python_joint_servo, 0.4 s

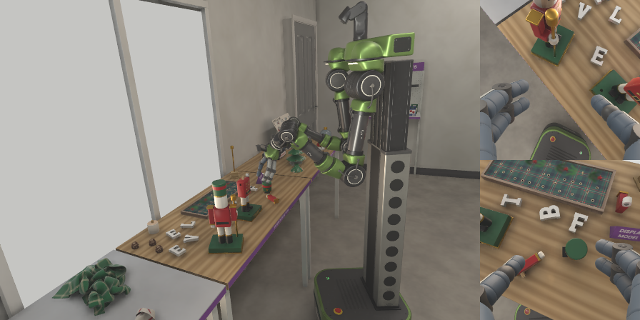R joints 9 -16 135 45 -90 80, 455 -187 1065, 58 0 -81, 0 -100 0, 82, tips 0 -50 145, 12 49 146, -12 49 146. L joints 9 2 133 34 -99 107, 514 249 1127, 43 19 -88, 35 -94 -3, 72, tips 0 45 145, 12 -44 147, -12 -43 147. Torso joints 741. Base. Camera 492 1495 1597, 9 -95 -30, -99 -6 -9
right.servo_j([0.150, -0.284, 2.365, 0.778, -1.575, 1.402])
right.gripper.move(0.082)
right.move_thumb(0.000, -0.050, 0.145)
right.move_index(0.012, 0.049, 0.146)
right.move_middle(-0.012, 0.049, 0.146)
left.servo_j([0.166, 0.031, 2.329, 0.585, -1.732, 1.860])
left.gripper.move(0.072)
left.move_thumb(0.000, 0.045, 0.145)
left.move_index(0.012, -0.044, 0.147)
left.move_middle(-0.012, -0.043, 0.147)
torso.move(0.741)
base.move(0.000, 0.000, 0.000)

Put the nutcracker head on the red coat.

right.servo_j([0.152, -0.283, 2.363, 0.779, -1.576, 1.401])
right.move_thumb(0.000, -0.051, 0.145)
left.servo_j([0.163, 0.032, 2.329, 0.583, -1.732, 1.862])
left.move_middle(-0.012, -0.044, 0.147)
base.move(0.103, 0.026, -0.174)
